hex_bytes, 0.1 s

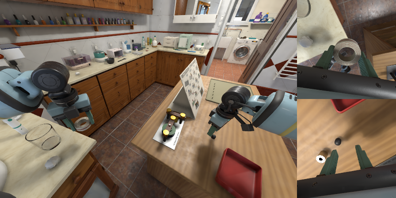R 322 424 296, 0 100 0, -84 0 -54, 43. L -268 326 260, 1 100 0, 86 0 51, 56. Base. Head 9 37. Camera 487, 0 60 80, 100 0 0

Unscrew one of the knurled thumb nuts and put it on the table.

7C08B67D48017FB9D39C68008008008008008008F3800800800800800
